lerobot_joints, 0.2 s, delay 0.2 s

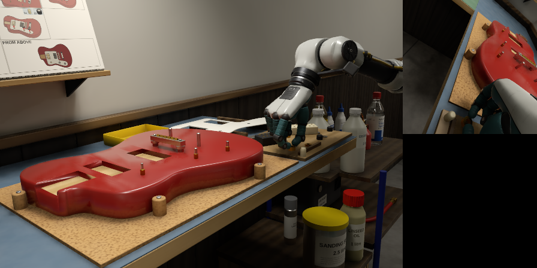R joints -11 24 123 33 -72 -12, 376 -264 20, 0 0 -100, 90 43 0, 3, tips 18 33 107, 18 58 108, 7 44 65, -9 40 58, -21 40 53. Torso joints 442. Base. Camera 736 479 258, -21 -95 -24, -97 22 -4
{"j1.pos": -11.1, "j2.pos": 24.4, "j3.pos": 122.5, "j4.pos": 32.8, "j5.pos": -72.4, "j6.pos": -11.6, "grip.pos": 3, "thumb_x.pos": 17.5, "thumb_y.pos": 33.0, "thumb_z.pos": 106.7, "index_x.pos": 18.3, "index_y.pos": 57.9, "index_z.pos": 108.1, "middle_x.pos": 6.5, "middle_y.pos": 43.7, "middle_z.pos": 65.3, "ring_x.pos": -9.4, "ring_y.pos": 40.3, "ring_z.pos": 57.9, "little_x.pos": -21.4, "little_y.pos": 40.5, "little_z.pos": 53.0, "t1.pos": 441.9, "forward.pos": 0.0, "left.pos": 0.0, "turn_left.pos": 0.0}

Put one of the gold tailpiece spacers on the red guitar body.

{"j1.pos": -8.3, "j2.pos": 25.0, "j3.pos": 128.1, "j4.pos": 29.2, "j5.pos": -79.4, "j6.pos": -2.5, "grip.pos": 1, "thumb_x.pos": 17.8, "thumb_y.pos": 38.9, "thumb_z.pos": 103.4, "index_x.pos": 19.6, "index_y.pos": 51.1, "index_z.pos": 104.7, "middle_x.pos": 6.5, "middle_y.pos": 44.7, "middle_z.pos": 62.5, "ring_x.pos": -10.4, "ring_y.pos": 41.7, "ring_z.pos": 56.6, "little_x.pos": -21.4, "little_y.pos": 41.7, "little_z.pos": 50.5, "t1.pos": 441.9, "forward.pos": 0.1, "left.pos": 0.0, "turn_left.pos": 0.0}
